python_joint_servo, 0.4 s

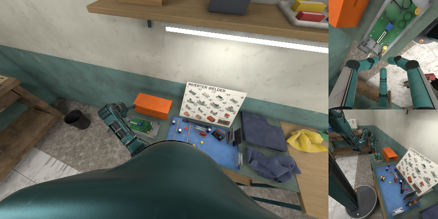R joints -55 22 99 -30 -88 -133, 392 354 169, 5 10 -99, -100 -4 -5, 25, tips 0 -21 152, 18 10 152, -18 11 153. Torso joints 782. Base. Camera 98 14 843, 53 10 -84, 19 -98 0
arm.servo_j([-0.960, 0.378, 1.726, -0.524, -1.534, -2.327])
arm.gripper.move(0.025)
arm.move_thumb(0.000, -0.021, 0.152)
arm.move_index(0.018, 0.010, 0.152)
arm.move_middle(-0.018, 0.011, 0.153)
torso.move(0.782)
base.move(0.000, 0.000, 0.000)

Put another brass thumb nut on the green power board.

arm.servo_j([-0.853, 0.284, 1.995, -0.540, -1.717, -2.393])
arm.gripper.move(0.026)
arm.move_middle(-0.019, 0.011, 0.153)
